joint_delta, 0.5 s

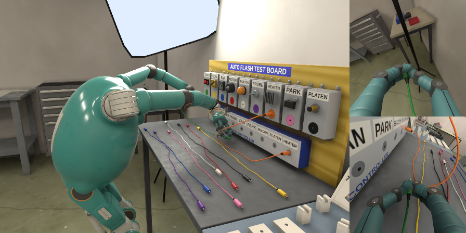R joints 116 3 -120 25 -90 111 15, 596 -130 46, -3 -85 -53, -91 -20 36, 0, tips 0 -8 143, 12 -2 142, -12 14 147. L joints 118 67 -124 72 -111 90 12, 565 579 82, -8 84 -53, 93 -13 -35, 0, tips 0 8 145, 12 1 143, -12 -15 147. Torso joints 422. Base. Camera -30 -1179 462, 30 92 -25, 95 -31 -2

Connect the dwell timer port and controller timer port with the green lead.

R507503503511501502502500t500508496i500499499m500482492 L502501500505499501502500t500489495i500502499m500517492 B500500500
